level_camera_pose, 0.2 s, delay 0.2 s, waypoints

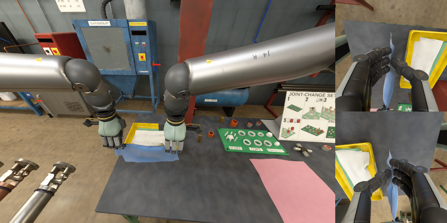R 26 398 279, 0 100 0, -7 0 -100, 0, tips 0 -8 143, 23 6 146, 0 10 146, -23 8 146. L -207 397 298, 0 100 0, 7 0 100, 0, tips 0 7 143, 23 -8 147, 0 -10 146, -23 -8 146. Base. Head 6 37. Camera 560, 0 61 79, 100 0 0
R506599320500600500493500400000t500500500i500500500m500500500r500500500 L448599325500600500507500600000t500500500i500500500m500500500r500500500 B500500500 E500500

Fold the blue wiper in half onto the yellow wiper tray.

R507599320500600500493500400000t500507496i500499501m500492497r500499500 L448599324501600501506499600000t500494497m500508497 E499502
